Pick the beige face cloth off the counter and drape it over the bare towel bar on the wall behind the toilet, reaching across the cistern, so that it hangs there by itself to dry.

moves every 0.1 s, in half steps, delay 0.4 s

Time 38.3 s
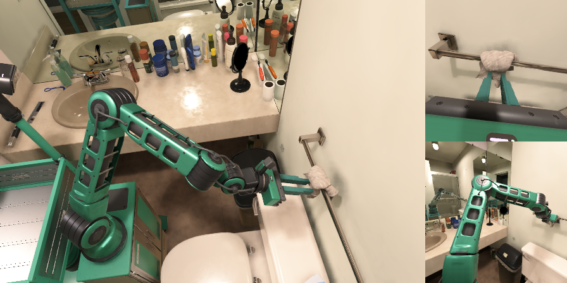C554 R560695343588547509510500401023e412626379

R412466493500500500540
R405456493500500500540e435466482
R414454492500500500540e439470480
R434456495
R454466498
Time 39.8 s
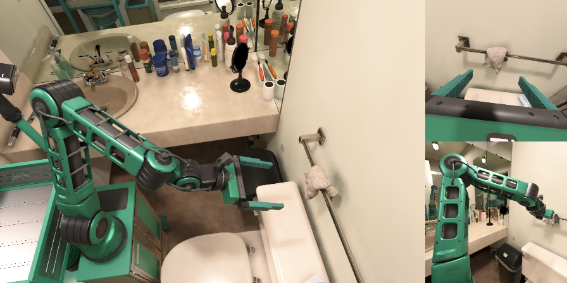C554 R531682340588547508510500400128e382612374

hold
hold
hold
hold
hold
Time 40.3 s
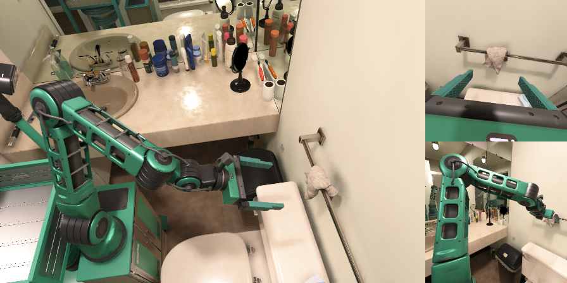C554 R531682340588547509510500400128e382612374

hold
hold
hold
hold
hold
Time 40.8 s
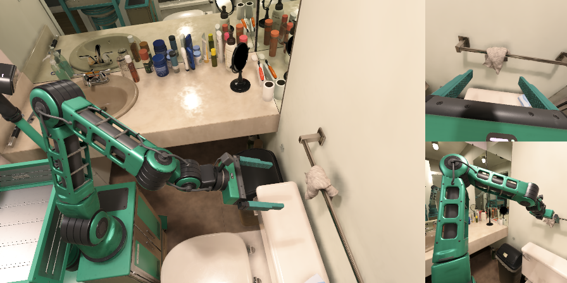C554 R531682340588547509510500400128e382612374

done
